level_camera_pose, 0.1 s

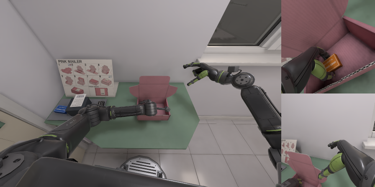R 268 335 436, -76 61 22, 0 -34 94, 96, tips 15 -12 123, 24 106 124, 6 106 125, -10 40 66, -21 39 60. L 43 604 362, -11 99 0, -1 0 -100, 50, tips 16 -12 125, 24 -76 126, 6 -77 125, -10 -43 56, -22 -42 51. Base. Head 9 49. Camera 1404, 0 75 66, 100 0 0
R567584359424561522500466594096t500500500i500500500m500500500r500500500l500500500 L511651340489599500499500400050t500500500i500500500m500500500r500500500l500500500 B500500500 E500500

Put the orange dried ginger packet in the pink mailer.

Rr500500501 L511651340489599500500500400063t500505500i500490499m500493500r500503503l501502505 E499500
